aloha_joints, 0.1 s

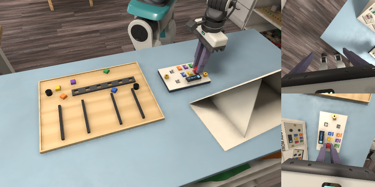R joints 107 -12 129 120 92 52 35, 317 -423 47, 0 0 -100, -68 73 0, 17. L joints 99 12 -87 88 99 -95 77, 441 0 234, 0 0 -100, 0 -100 0, 128. Torso joints 390. Base. Camera 342 -1037 552, -25 60 -76, 91 41 3
[1.725, 0.209, -1.517, 1.539, 1.720, -1.660, 1.342, 1.00, 1.872, -0.217, 2.251, 2.090, 1.597, 0.900, 0.614, 0.14, 0.390, 0.000, 0.000, 0.000]

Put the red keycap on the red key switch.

[1.726, 0.208, -1.516, 1.538, 1.720, -1.661, 1.342, 1.00, 1.882, -0.207, 2.263, 2.089, 1.591, 0.884, 0.612, 0.00, 0.389, 0.000, 0.000, 0.000]
